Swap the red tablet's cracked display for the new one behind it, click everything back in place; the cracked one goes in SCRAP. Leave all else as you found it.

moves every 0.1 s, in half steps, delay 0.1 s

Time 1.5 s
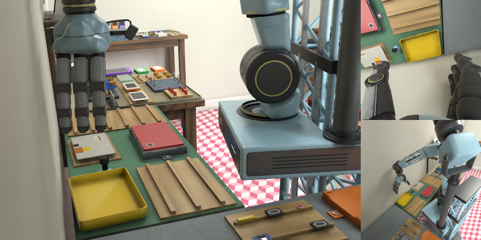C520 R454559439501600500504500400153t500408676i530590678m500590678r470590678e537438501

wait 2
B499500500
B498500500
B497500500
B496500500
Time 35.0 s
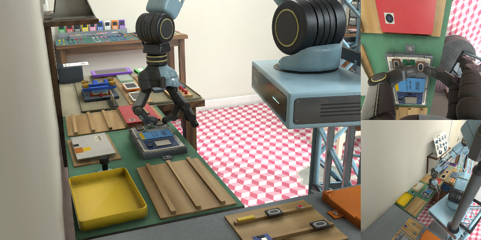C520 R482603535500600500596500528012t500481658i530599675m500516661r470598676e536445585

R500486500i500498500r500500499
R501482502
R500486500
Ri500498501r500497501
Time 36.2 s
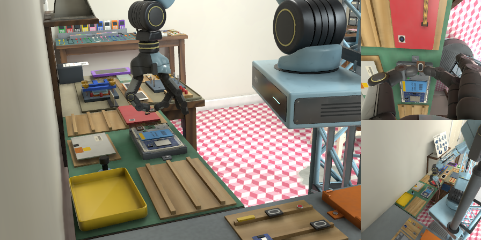C520 R475596546500600500596500528012t500481659i530594677m500516661r470593677e544445590

R443500585t500507496i500501500m500488493r500501500e504538539
R443502585t500506496e497536532
R445508580t500506497m500489494e492538530
R452518569t500505497m500490494e487538527
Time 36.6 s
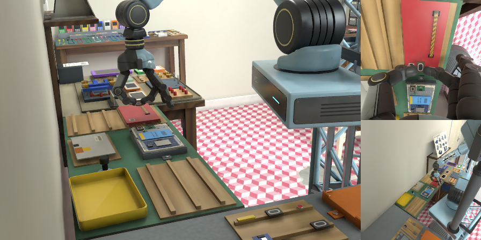C520 R463596564500600499596500528012t500481659i530594677m500516662r470594677e545453599

R468534545e479536521
R484546522i500500499e476532516
R495542506
R500530500m500491495
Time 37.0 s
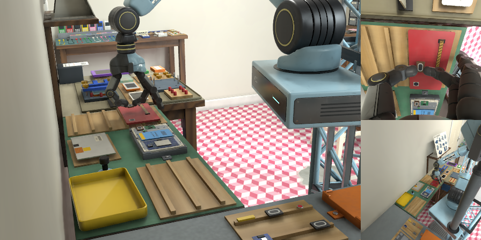C520 R456602575500600499596500528012t500480659i530594677m500515661r470594677e542461604

R502514499
hold
hold
Rt500503499m500495498
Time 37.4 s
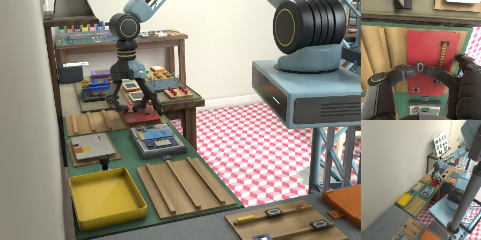C520 R456606575500600500596500528012t500480659i530594676m500516661r470594677e540463604

R500498500t500500501m500499500
Rt500499500m500501500
R500498500
R499494498t500498499m500502500
R499488498i500502499m500503500r500502499
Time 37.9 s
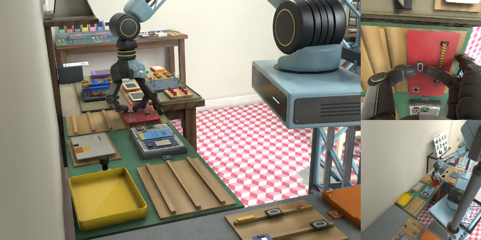C520 R456606575500600500596500528013t500480659i530594676m500516661r470594677e540463604

R501468496t500496499i500514493m500505499r500516491
R503452489t500498500i500517491m500504499r500519489
R512454457t500499500i500521488r500519488
R521470420i500518488r500516489e496464468
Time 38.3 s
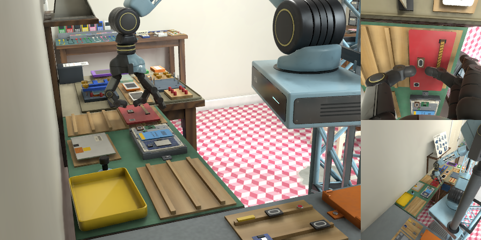C520 R456600574500600500596500528020t500477658i530605671m500520660r470606671e542459602

R526486396i500512490r500512491e482466464
R529494391i500506494r500508493e471470461
R529500391i500504496e466474458
R528502393r500504497e464478459
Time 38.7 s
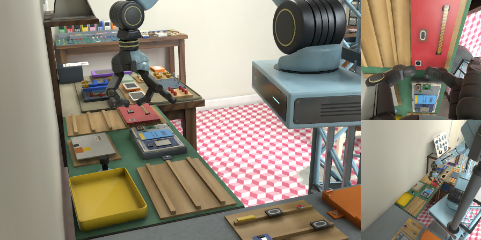C520 R461596555500600500596500528021t500477658i530620661m500521660r470622659e539451595

R526504402i500505496r500503497e463482461
R523506418i500505496r500505496e465488467
R514516445i500505496r500502498
R508524470i500502498
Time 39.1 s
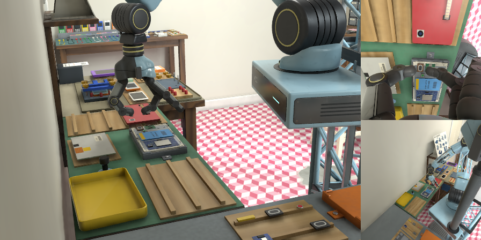C520 R466597535500600501596500528021t500477658i530622659m500521660r470623658e532447586

R503520491
R501508497
hold
hold
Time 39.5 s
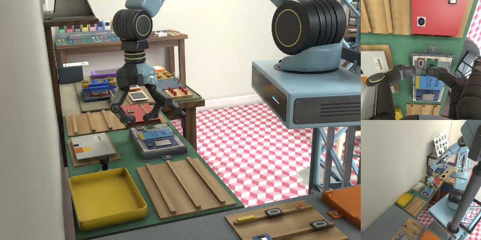C520 R467600531500600500596500528021t500477658i530624657m500521660r470625657e528448585

hold
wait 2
R500514500
R500528500
R500530500
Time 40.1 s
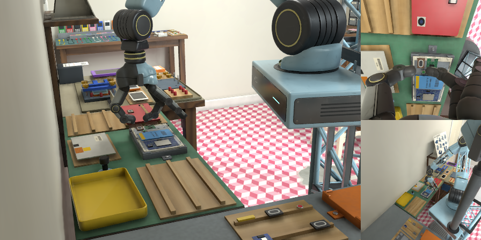C520 R467601531500600500596500528021t500477658i530624657m500521660r470625657e527449585

R500520500
hold
R500502500
hold
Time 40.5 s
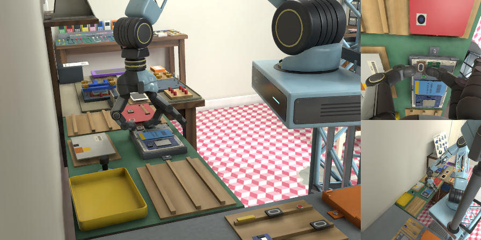C520 R467606531500600500596500528021t500477658i530624657m500521660r470625657e524451585

hold
Rt500504500m500497500
Rt500505500m500495500
Rt500505500
Rt500504500m500495500
Rt500500499m500499500
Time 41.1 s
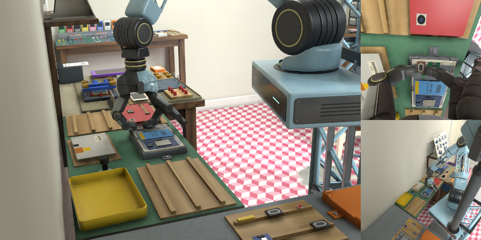C520 R467606531500600500596500528013t500481658i530624657m500517660r470625657e524451585

Rt500505496i500497502m500489494r500497503
Rt500513491i500493506m500478485r500493506
Rt500519487i500493506m500470478
R500498500t500519488i500492506r500492506
R500496500t500520487i500492506m500468478r500492506
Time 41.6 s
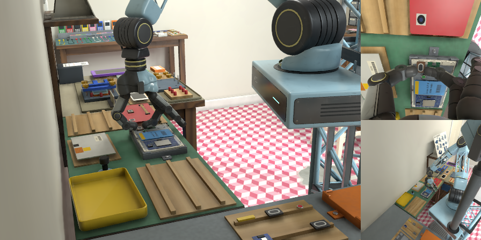C520 R468606531500600500596500528013t500481658i530619662m500517660r470619662e524451585

R500494500i500492506r500492506
R500494500i500492505m500469478r500492505
R500498500i500492505r500492505
R500496500i500492505r500492505
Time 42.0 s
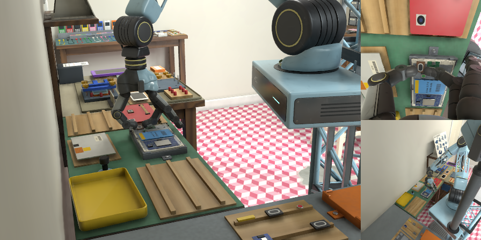C520 R468605531500600500596500528012t500481659i530610668m500516660r470610668e525451585

Ri500492505r500492505
R500496500i500493504r500492504
R500496500
R500496500
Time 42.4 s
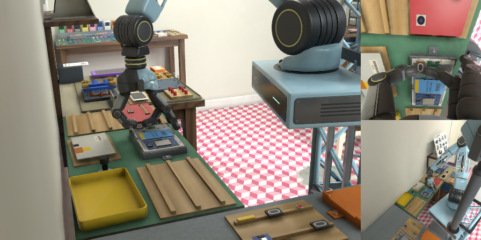C520 R468604531500600500596500528012t500481659i530601674m500516660r470601674e525450585

R500496500i500498501r500496502
R500494500
R500488500
R500482500
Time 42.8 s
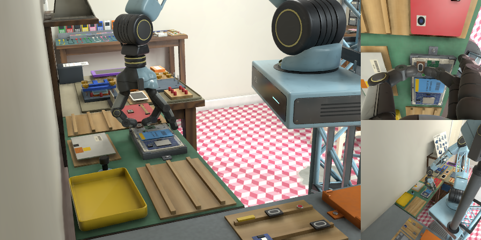C520 R467603531500600500596500528012t500481659i530598675m500516660r470596676e526450585

R500482500
hold
hold
hold
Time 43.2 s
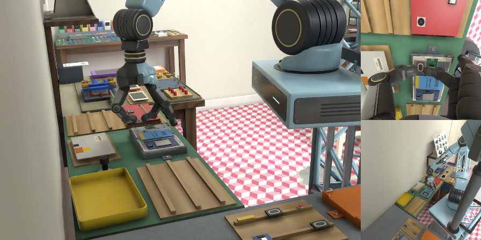C520 R468600531500600500596500528012t500481659i530598676m500516660r470595677e528448584

R494486527t500518488i500499500m500473482r500499500e522502516
R486474557t500514491i500498501m500478487r500498500e542502529
R479478588t500511493m500483491e550510539
R474492604t500509494i500498501m500486492e543520545
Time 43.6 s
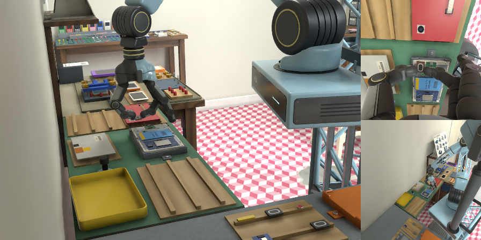C520 R466598536500600500596500528012t500481659i530596676m500516660r470593677e532448587

R472502611t500508495i500499500m500488494r500501500e538528547
R474508606t500507496m500489495e528532544
R481528579t500506496m500490495
R488544548i500499500m500491495r500501500
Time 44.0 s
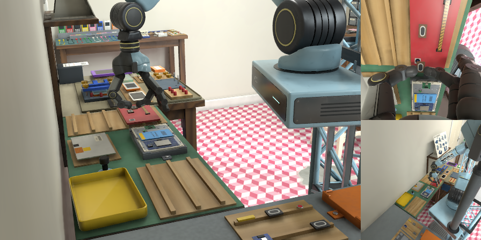C520 R461597558500600499596500528012t500481658i530595677m500516661r470594677e540453597

R494546521
R497536505t500505497
R500518500
R499506498i500501500m500492495
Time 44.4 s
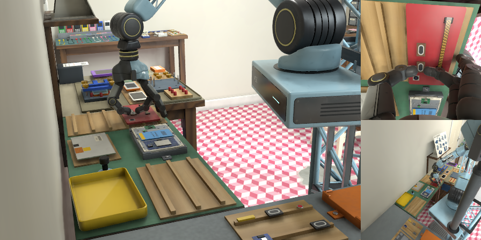C520 R459606565500600499596500528012t500481658i530594677m500516661r470595677e538459601

Rm500492496
hold
Rt500504498
Rt500502499m500496498
R500500500t500499500m500500501
Rm500501500
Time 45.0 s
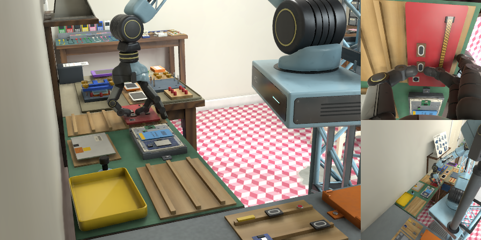C520 R459606565500600500596500528013t500481658i530595677m500516660r470595676e537459600

R500498500t500499500
R500496500t500498500m500502500
R500492500t500497500m500503500
R501476497t500498500i500512493r500512493
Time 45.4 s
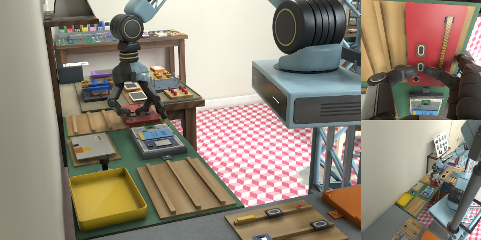C520 R459606565500600500596500528014t500480658i530595677m500517661r470595677e537459600

R504456492i500517491r500517491
R516452470i500523485r500523485e523466480
R532466436i500518488r500517488e509462470
R545484409i500513490r500513490e496462461
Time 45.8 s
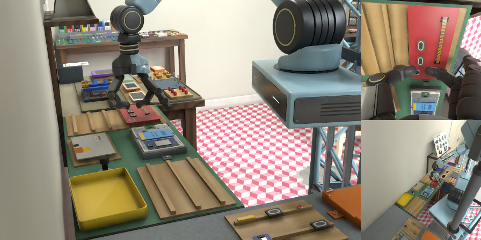C520 R460599562500600500596500528019t500478658i530610668m500519661r470611668e541454598

R550494399r500508494e484464457
R548500404i500503497e479470458
R543504416i500503497r500501499e476476463
R533512437i500504496e475490474
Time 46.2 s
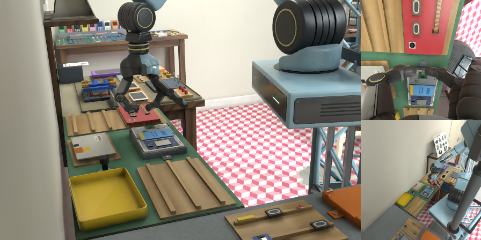C520 R470597543499600500596500528019t500478658i530621660m500519661r470624658e538446589

R520522462e474504489
R507522483r500503497
R502514493i500505496
hold
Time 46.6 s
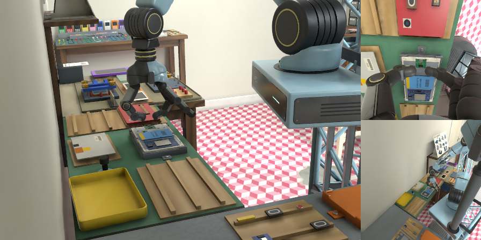C520 R475600534500600500596500528019t500478658i530621660m500519661r470622660e533445585

Ri500503497
hold
hold
hold
R501514502t500502500m500498500r500503497
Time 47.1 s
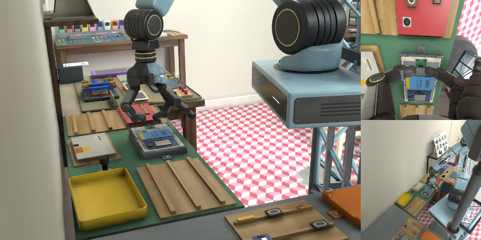C520 R475601534500600500596500528019t500478658i530625657m500519661r470622659e533446585

R501526502t500502499i500499501m500497498r500502498
R501528502t500503498i500494505m500494497r500499501
R500520500t500500499i500500501m500499500r500503497
R500510500t500501500i500499501m500498500r500502498
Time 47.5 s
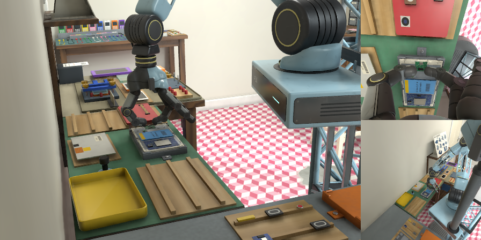C520 R475605534500600500596500528014t500479657i530624658m500517659r470621660e530448586

Ri500503497m500502501r500504496
Rt500501501m500502501r500505496
hold
Rm500500501r500503497
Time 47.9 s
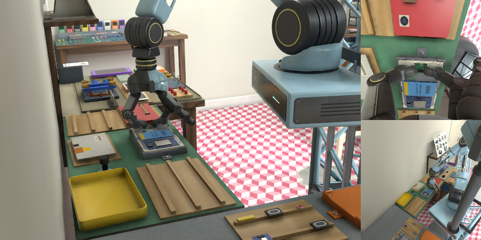C520 R475606534500600500596500528013t500480657i530624657m500516659r470621660e529449586

Rt500505501m500496501r500501499
hold
Rt500505500m500495500
Rt500504500m500495500
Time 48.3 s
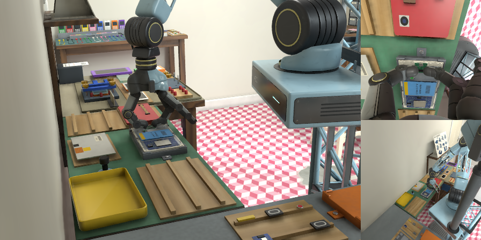C520 R475606534500600500596500528008t500483658i530625657m500514660r470625657e529449586

Rt500501500m500499500
Rt500506496i500498502m500488493r500497503
Rt500514490i500495504m500476484r500493506
Rt500520485i500493506m500468475r500493506
R500502500i500492506r500492506
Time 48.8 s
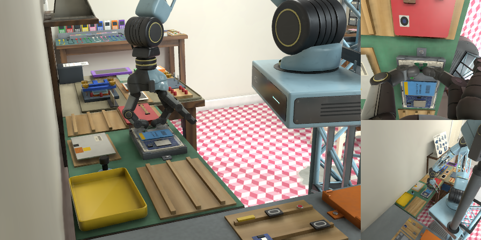C520 R475606534500600500596500528006t500484658i530623658m500514660r470623659e529449586

R500500500t500521485i500492506m500467475r500492506
R500498500i500492506r500492506
R500496500i500492505r500492505
R500494500i500492505r500492505
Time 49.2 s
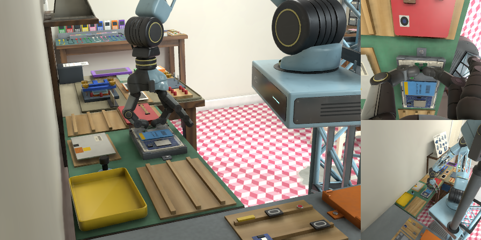C520 R475606534500600500596500528006t500485658i530614665m500513661r470613667e529449586

R500492500i500492505m500467474r500492505
R500494500i500493504r500492505
R500494500i500493504r500493504
R500492500i500493504r500496502
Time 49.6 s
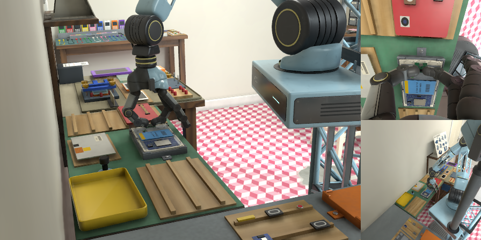C520 R475604534500600500596500528006t500485658i530604671m500513661r470604672e530448586

R500490500
R500486500i500494503r500498501
R502482499
hold
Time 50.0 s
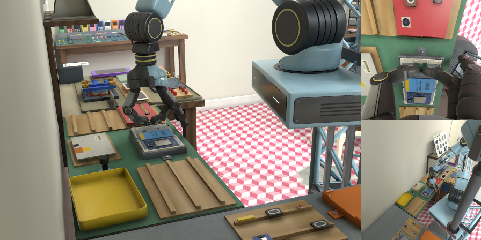C520 R475602534500600500596500528006t500485658i530598675m500513661r470599675e532446585

R500494500
hold
hold
R498486520t500520486m500468476r500499500
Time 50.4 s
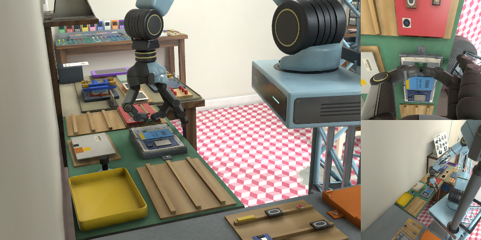C520 R475601534500600500596500528006t500485658i530595676m500513661r470598675e533445585

R493474544t500517489i500498501m500473481r500498501
R491478574t500514491i500497501m500477485r500497501e552506534
R488494590t500510493m500482489r500497501e549518543
R487508594t500509494i500499500m500485491e538526543
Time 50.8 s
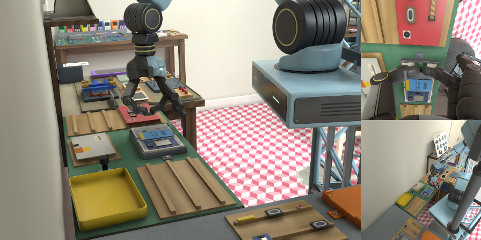C520 R474597542500600500596500528006t500485659i530594676m500513661r470596676e540445588

R489514585t500508495i500501500m500487492e526526536
R492530557t500507495m500488493e504528528
R495542531t500506496i500502500e485528519
R497540509m500489494
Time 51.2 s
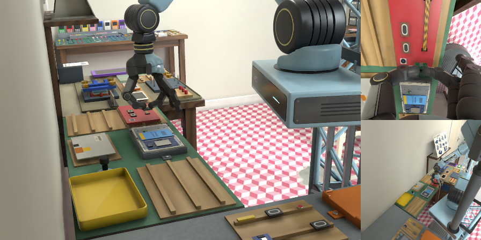C520 R471600559500600499596500528006t500484659i530593677m500513661r470594677e546451597

R499528503m500490494
hold
Rt500506497
Rt500505497m500491495
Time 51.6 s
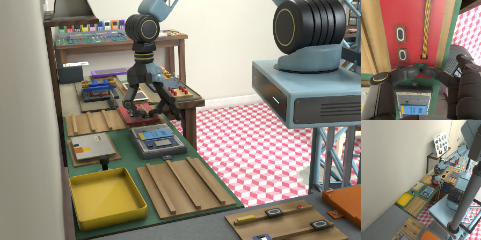C520 R471606561500600500596500528006t500484658i530595677m500513661r470594677e542454598

R500502500
hold
Rt500503498m500494497
R500500500t500501500m500499500
R500498500t500499500m500501500
hold
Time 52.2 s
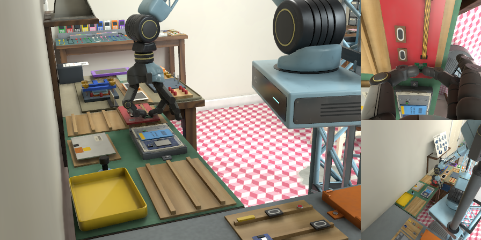C520 R471606561500600500596500528006t500484659i530595677m500513661r470594677e542454598

R499496498t500498500m500502500
R499494498t500496500i500511494m500504500r500512494
R499482498t500494500i500517491m500507500r500517491
R501462497t500491500i500517490m500509500r500521488
R505448482t500489500i500516489m500511500r500516489
